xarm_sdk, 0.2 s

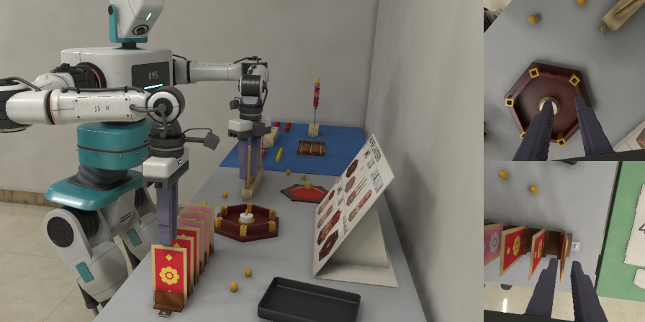R 452 -449 161, 0 0 -100, 18 -98 0, 20. L 442 40 143, 1 0 -100, 44 90 0, 32. Base. Camera 869 -1168 559, -33 90 -28, 93 36 3
right.set_servo_cartesian([451.5, -449.4, 161.4, 179.8, 0.0, 10.4])
right.set_gripper_position(133)
left.set_servo_cartesian([441.5, 40.2, 143.1, 180.0, 0.5, 153.9])
left.set_gripper_position(214)
base.move(0.0, 0.0, 0.0)

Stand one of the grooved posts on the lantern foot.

right.set_servo_cartesian([451.4, -449.2, 161.3, 179.7, 0.0, 10.4])
left.set_servo_cartesian([430.0, 72.3, 183.1, 179.8, -0.2, 140.9])
base.move(-0.2, 0.0, 0.0)
